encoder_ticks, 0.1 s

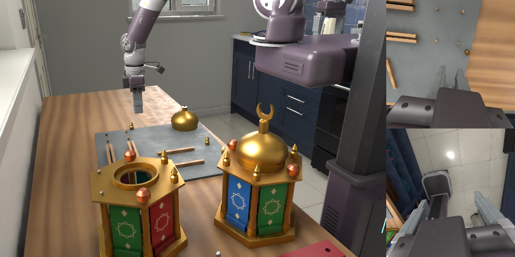R joints 13 3 19 125 0 33 -13, 331 -248 328, 0 0 -100, 0 -100 0, 94. L joints 37 50 41 53 -1 36 45, 431 468 104, -1 0 -100, 99 -16 -1, 23. Torso joints 863. Base. Camera -602 691 464, 85 -36 -39, -39 -92 0
2191,2082,2262,3473,2049,2423,1904,94,2467,2621,2517,2653,2037,2453,2561,23,863,0,0,2048

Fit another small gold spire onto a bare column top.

2192,2080,2262,3474,2049,2423,1904,94,2454,2755,2440,2544,2045,2498,2607,23,863,0,0,2048
